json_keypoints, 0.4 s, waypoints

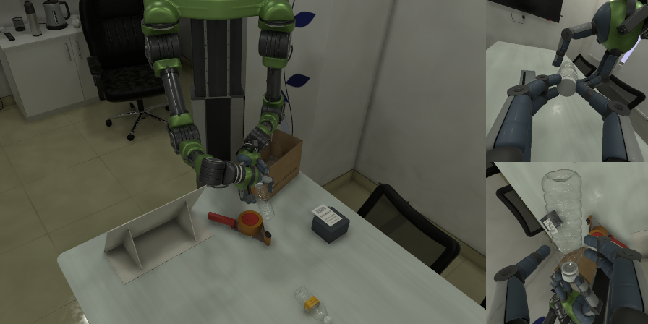R 621 90 1162, -23 48 -85, -2 -87 -49, 51, tips 0 -34 145, 12 33 146, -12 34 146. L 554 88 1167, 98 14 -12, 15 -97 16, 21, tips 0 21 145, 12 -16 146, -12 -18 146. Base. Camera 1646 -131 2131, -77 12 -62, 13 99 2
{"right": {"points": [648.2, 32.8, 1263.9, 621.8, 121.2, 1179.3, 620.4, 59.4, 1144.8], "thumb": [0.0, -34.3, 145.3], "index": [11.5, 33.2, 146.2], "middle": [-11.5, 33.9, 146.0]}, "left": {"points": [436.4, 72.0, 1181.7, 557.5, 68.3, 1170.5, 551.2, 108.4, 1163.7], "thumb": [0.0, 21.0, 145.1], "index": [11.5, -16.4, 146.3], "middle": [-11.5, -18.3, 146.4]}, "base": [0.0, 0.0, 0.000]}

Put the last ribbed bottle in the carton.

{"right": {"points": [647.4, 33.0, 1262.3, 621.3, 116.7, 1175.2, 620.0, 64.6, 1145.9], "thumb": [0.0, -30.7, 145.4], "index": [11.5, 30.8, 146.3], "middle": [-11.5, 26.2, 146.1]}, "left": {"points": [436.2, 71.7, 1181.8, 556.3, 75.0, 1169.4, 552.2, 101.1, 1165.0], "thumb": [0.0, 7.1, 140.5], "index": [11.5, -5.1, 142.7], "middle": [-11.5, -5.9, 142.7]}, "base": [0.1, -0.1, 0.000]}
